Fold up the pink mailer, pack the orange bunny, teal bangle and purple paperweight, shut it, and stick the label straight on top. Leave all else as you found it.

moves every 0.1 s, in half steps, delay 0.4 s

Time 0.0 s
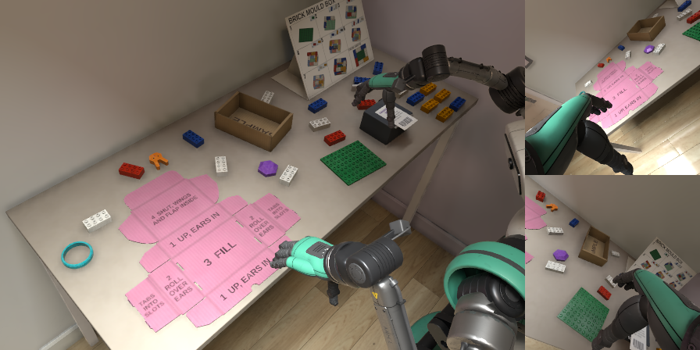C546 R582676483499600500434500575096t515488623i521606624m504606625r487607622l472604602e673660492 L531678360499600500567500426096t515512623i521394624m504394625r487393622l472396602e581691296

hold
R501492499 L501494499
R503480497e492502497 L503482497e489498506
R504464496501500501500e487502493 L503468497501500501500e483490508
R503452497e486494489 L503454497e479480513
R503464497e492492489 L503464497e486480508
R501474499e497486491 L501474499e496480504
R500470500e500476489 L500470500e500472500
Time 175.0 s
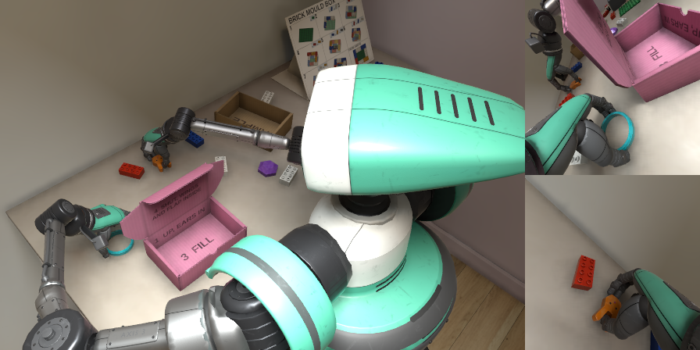C546 R435730485498600501421498561035t515522623i523572625m506572624r490540560l479540555e537678448 L422732412500600501445501417069t516496625i524412626m506412625r490457556l478458551e436666319

R500512506r499501499l500501499 L497512500
R500494506t501512497i500495499m500495499 L497496500
R499472504r499501499l500501499 L497472500
R499444501i500494499m500494499r500502499 L499444501
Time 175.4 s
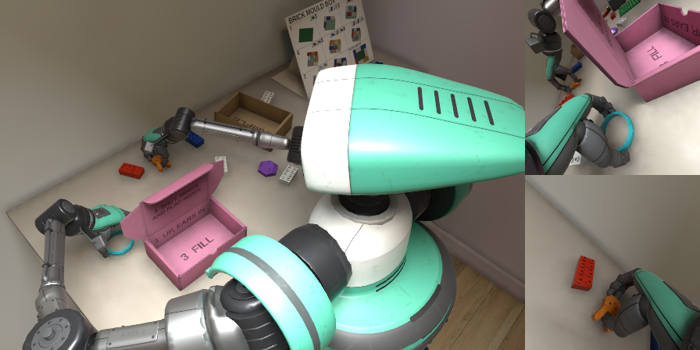C546 R435730485498600502421497561030t515526623i523570625m506571624r491541557l479541552e537678448 L422732413500600501445501417068t516496624i524413625m506413625r490457556l478458551e436666319

R501424499t500511498 L503424497
R503412497 L503412497t502483499m500506499e493466490
R503412500 L501414499e493466496
R500444500t500512497m500493498 L500446500
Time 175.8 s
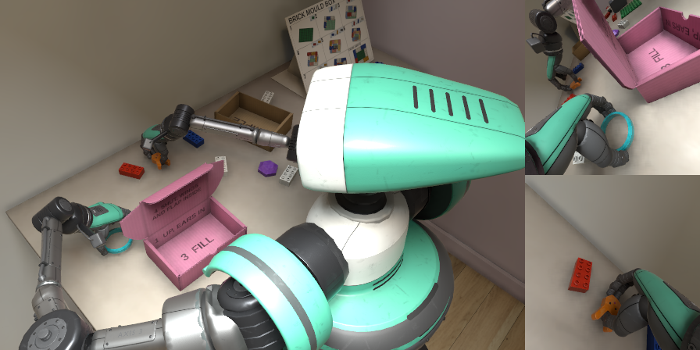C546 R434727486498600502421497561028t516527623i524570625m506571624r490542556l478542551e538678449 L421728413501600501445502417068t515495624i524413625m506412625r490457556l478458551e436665319

L500480500
hold
R500500500
R508498500500498500500 L496500496
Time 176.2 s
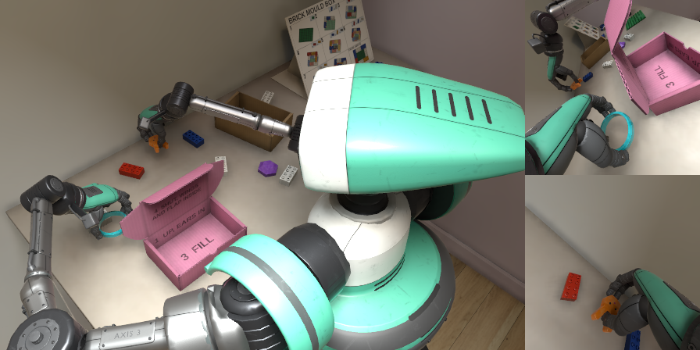C546 R435709486498600502421497561028t516527624i524569625m506570625r490543556l478542551e538673453 L422711413501600502445503417068t516495624i524412625m506412625r490457556l478458551e435659316

R547496505500492500500 L478500474500488500500
R588496507500486500500e591538548 L457498450500476500500
R612494503500482500500 L451496439500472500500
R615494497499482499500 L457494439500472500500
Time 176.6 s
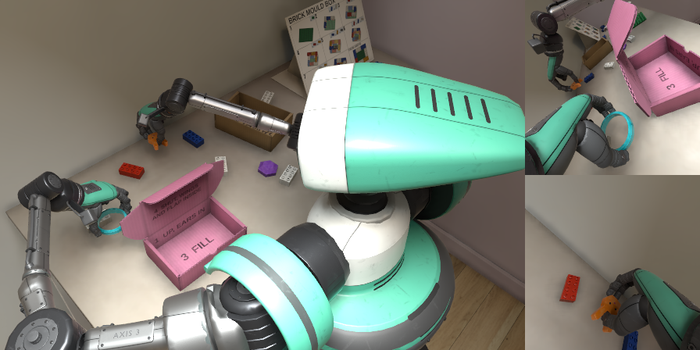C546 R435708486498600502421497561028t516527624i524569625m506570625r490543556l478542551e539672453 L422710412502600502445503417068t516495624i524412625m506412625r490457556l478458551e435658316

R612496488499480499500 L465496442500474500500
R606496480499480499500 L471498445500474500500
R599496470499480499500 L485496439499474499500
R597496461499478499500 L501494429497476500500
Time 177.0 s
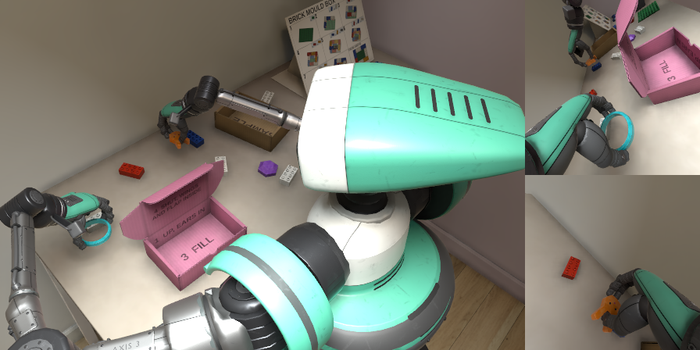C546 R453707487497600502415496553028t516527624i524569625m506570625r490543556l478542551e554679461 L413709402501600502459503409068t516495624i524412625m506412625r490457556l478458551e436656308

R597496453499476499500e603492508 L515494424499478501500
R597494444499476499500 L528494425500478500500
R595496440499478499500 L539494437500480500500
R591498436499478499500 L547496448500484500500
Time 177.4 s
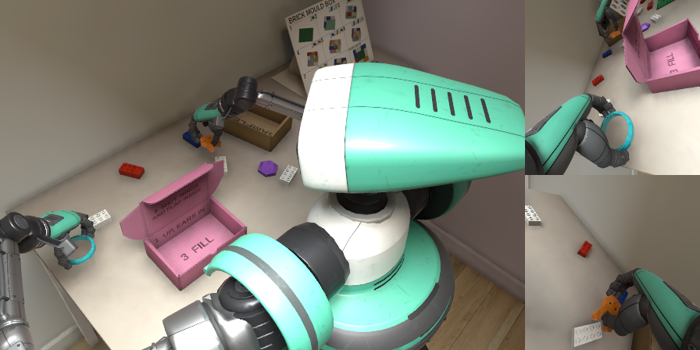C546 R474706482497600502409496540028t516527624i524569625m506570625r490543556l478542551e577683465 L408709390501600502477502403068t516495624i524412625m506412625r490457556l478458551e440653296

R583498433499478499500 L557498461499488499500
R570500429499478499500 L564498471499488499500
R549502413499480499500 L575498482499490499500
R528504400499482499500 L576498489500492500500e536480471
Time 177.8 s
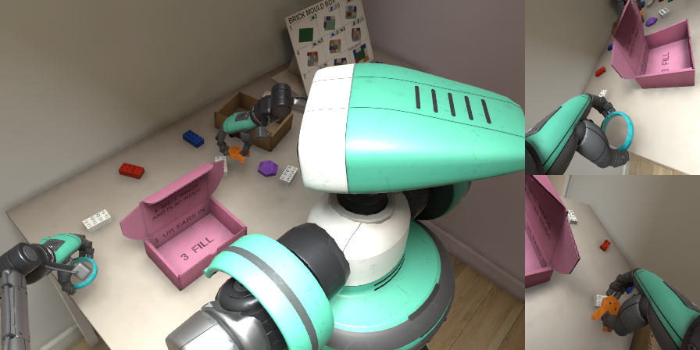C546 R494705470497600502403496525028t516527624i524569625m506570625r490543556l478542551e599681466 L415707375500600502492502400068t516495624i524412625m506412625r490457556l478458551e449645280

R505506391499484499500 L551498495
R486506394499488499500 L518498499
R463508408499492499500
R444510423
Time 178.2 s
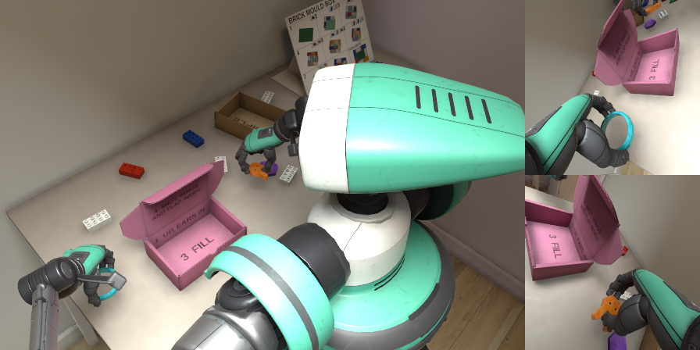C546 R507706453497600501401497510028t516527624i524569625m506570625r490543556l478542551e615674464 L430706370500600502500502400068t516495624i524412625m506412625r490457556l478458551e458638271

R430512431t501513497i499494499
R421514437
R411518444
R411518452
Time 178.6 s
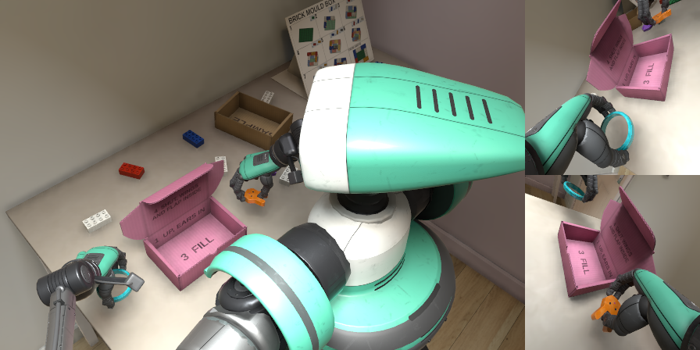C546 R503707432498600501400498502028t516527624i524569625m506570625r490543556l478542551e606683462 L434706369500600502501502400068t516495624i524412625m506412625r490457556l478458551e461636269

R444512471
R480504491
hold
hold
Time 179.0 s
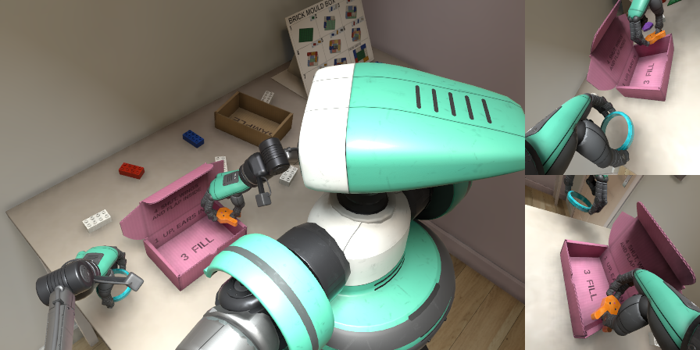C546 R485711419498600501400498502027t516527624i524569625m506570625r490543556l478542551e583694457 L434706369500600502501502400068t516495624i524412625m506412625r490457556l478458551e461636269

L500500500
hold
hold
L497500500
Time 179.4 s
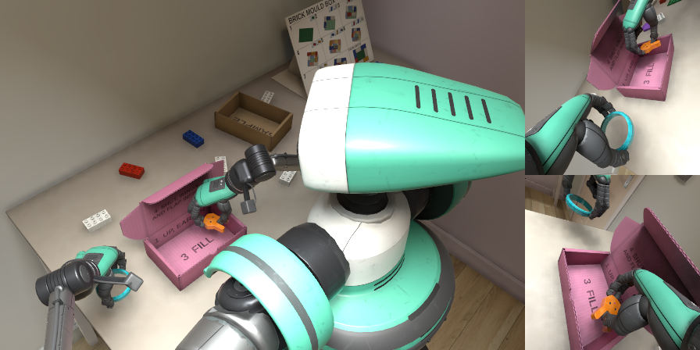C546 R481712417498600501400498502027t516527624i524569625m506570625r490543556l478542551e575696454 L434706369500600502501502400068t516495624i524412625m506412625r490457556l478458551e461636269

hold
R500500503 L500500500
hold
hold
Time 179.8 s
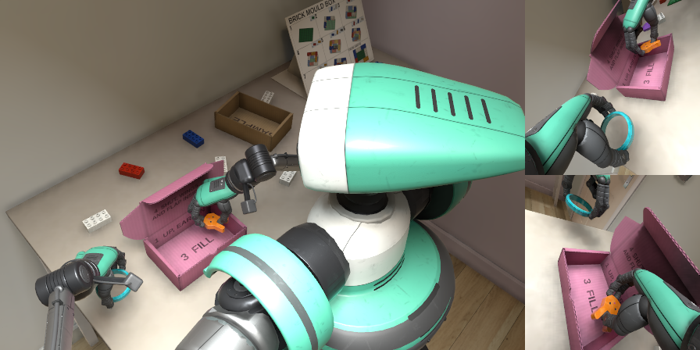C546 R481712417498600501400498502027t516527624i524569625m506570625r490543556l478542551e575696454 L434706369500600502501502400068t516495624i524412625m506412625r490457556l478458551e461636269

R499538501 Lt502483500m500507499
R499574501
R501580501
R500562500
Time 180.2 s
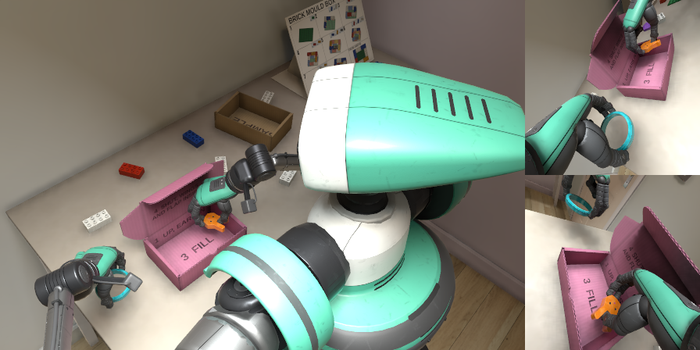C546 R481712417498600501400498502027t516527624i524569625m506570625r490543556l478542551e575696454 L433706369500600502501502400068t516495624i524412625m506412625r490457556l478458551e461637269

R500544500
R500528500
R500514500
R501508501500502500500
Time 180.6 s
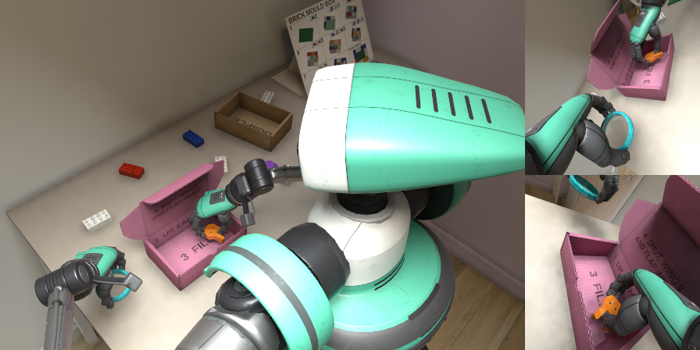C546 R480725418498600501400498502027t516527624i524569625m506570625r490543556l478542551e580699452 L433706369500600502501502400068t517495625i524412625m506413625r490457556l478458551e461637269

Rt500511497i499495499m500494499
Rt500508498i499496499m500496499
Rt500503500i500499500m500498500
Rt500499500i500501500m500501500
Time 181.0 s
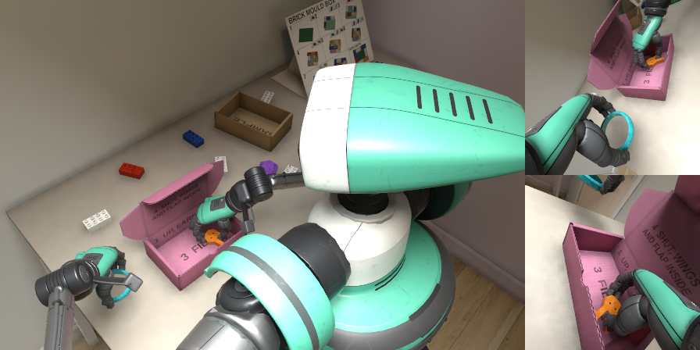C546 R480730418498600501400498503027t516528624i524569625m506570625r490543556l478542551e582700451 L434706369500600502501502400068t517495625i524412625m506413625r490457556l478458551e461637269

Ri500501500m500501500 Lt500483499
Rt500498500i500502500m500502500
Rt500497500i500502500m500502500
Rt500496501i500503500m500503500
Rt500494501m500503500
Rt500493501m500501500
Rt500492501
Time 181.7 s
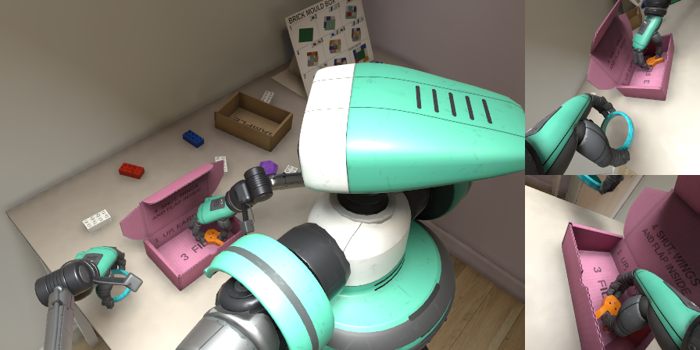C546 R480730418498600501400498503030t516527623i524571625m506572625r490543556l478542551e582700451 L434706369500600502501502400068t517495625i524412625m506412625r490457556l478458551e461637269

Rt500491501
Rt500491501
R504502499t500490501
R504476499t500490502
R504444499t500491501e486486517
R504414496t500497501
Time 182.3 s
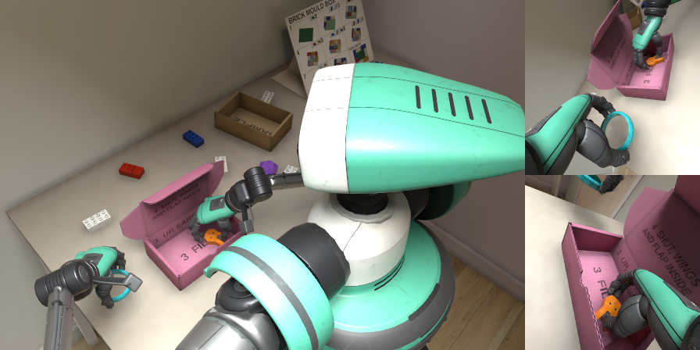C546 R480730418498600501400498503034t516525623i524574625m506575625r490543556l478542551e582700451 L433706369500600502501502400068t517495625i524412625m506412625r490457556l478458551e461637269

R510410490
R507440490t500502500 Lt499483499m501507499
Rt500504500
Rt500505499
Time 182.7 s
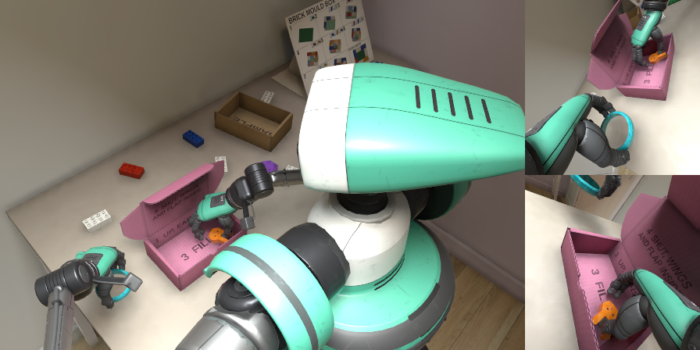C546 R481724418498600501400498503044t516516625i524574625m506574625r490543556l478542551e580699452 L433706369500600502501502400068t517495625i524412625m506412625r490457556l478458551e461637269

Rt500505499
Rt499504499
Rt499503499
hold
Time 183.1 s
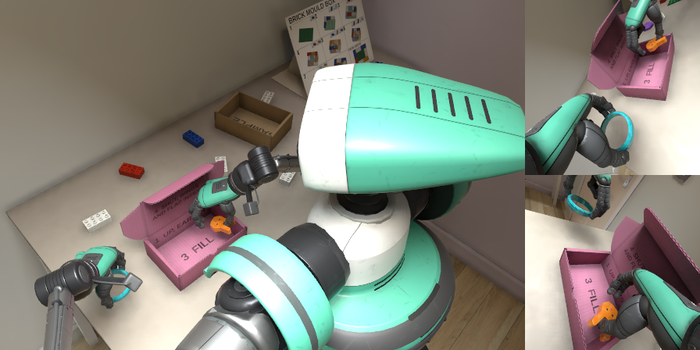C546 R482712416498600501400498503044t516516625i524574625m506574625r490543556l478542551e576696454 L433706369500600502501502400068t516495624i524412625m506412625r490457556l478458551e461637269

Rt500502500
Rt500501500 Lt502483499i499509500m500507499
R508498503500494500500
R531492514500480500500
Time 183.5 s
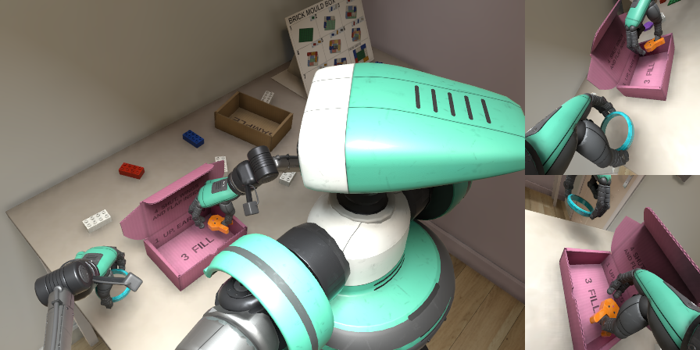C546 R482712416498600501400498503039t516521624i524574625m506574625r490543556l478542551e576696454 L433706369500600502501502400068t515495624i524412625m507412625r490457556l478458551e461637269

R552488527500468497500
R563488536500464497500
R562488537500464497500t501500500
R556490537500466497500t501499500
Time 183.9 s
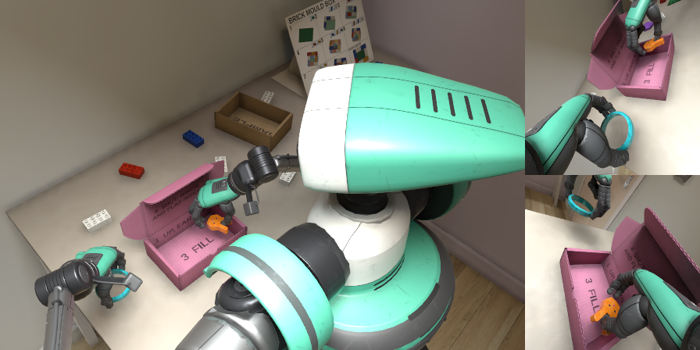C546 R482712416498600501400498501037t516523624i524574625m506574625r490543556l478542551e577696455 L433706369500600502501502400068t516495624i524412625m507412625r490457556l478458551e461637269

R550492540500470497500t500496500i500501500m500501500r500499502l500499501
R545494540500474497500t499495500i500502500m500502500r500496504l501497503
R538494541499480499500t499493500i500504500m500503500r500498506l501498505
R532496541499482499500t499492501i500504500m500504500r500499503l500499503
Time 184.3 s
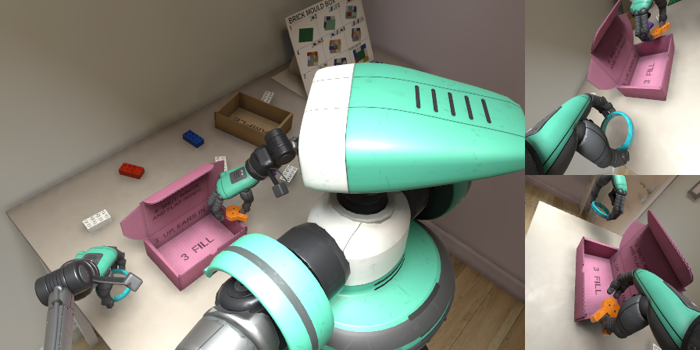C546 R494710423499600501403499477037t516523624i524574625m506574625r490543556l478542551e591689461 L434706369500600502501502400068t516495624i524412625m507412625r490457556l478458551e461637269

R529496541500484500500t499493501r500500502l500500502
R525496543500486500500t499491500i500505500m500505500r500501504l500500503
R522498543500486500500
R521498544499486499500t500491499i500507500m500507500l500501503
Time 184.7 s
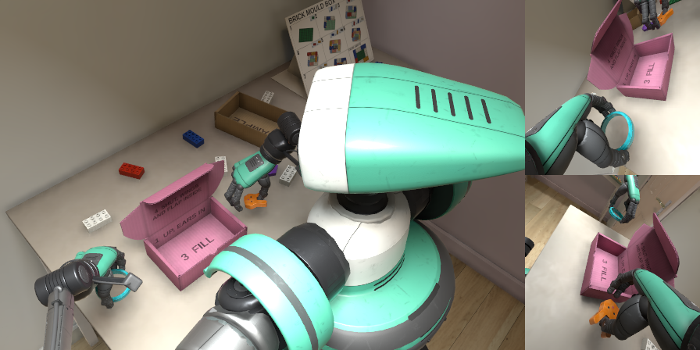C546 R504708432500600501409500459044t516518624i524576625m506576625r490540559l479539554e603681464 L433706369500600502501502400068t516495624i524412625m507412625r490457556l478458551e461637269

R521498547500488497500t500495500i500504500m500504500r500500502l501500502
R521498553501488499500t500492500i500507500m500507500r500499501
R521500555500486500500t500495500i499504500m500504500
R521500561500484500500t501494499i499506500m500506500r500499501
